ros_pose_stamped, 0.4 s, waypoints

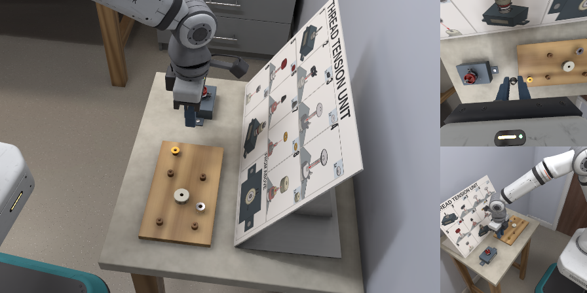R 479 315 80, 0 0 -100, 10 -100 0, 17. Camera 630 -259 718, -10 62 -78, 98 21 5
pose: {position: {x: 0.4790, y: 0.3152, z: 0.0801}, orientation: {x: -0.999, y: -0.049, z: -0.002, w: 0.000}}
gripper: {position: 0.0169}

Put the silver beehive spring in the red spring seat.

pose: {position: {x: 0.4741, y: 0.4038, z: 0.0975}, orientation: {x: -0.999, y: -0.050, z: -0.002, w: 0.002}}
gripper: {position: 0.0157}
